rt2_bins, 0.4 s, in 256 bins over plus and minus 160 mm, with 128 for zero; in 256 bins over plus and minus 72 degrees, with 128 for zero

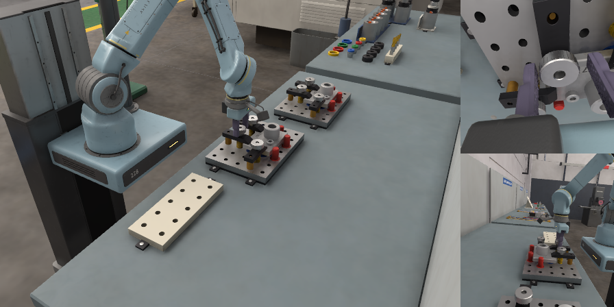R 394 178 91, 0 0 -100, -4 100 0, 48. Base. Camera 871 -672 667, -42 72 -56, 86 51 0

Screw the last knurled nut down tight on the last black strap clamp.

0 140 131 128 128 128 203 84 128 128 128
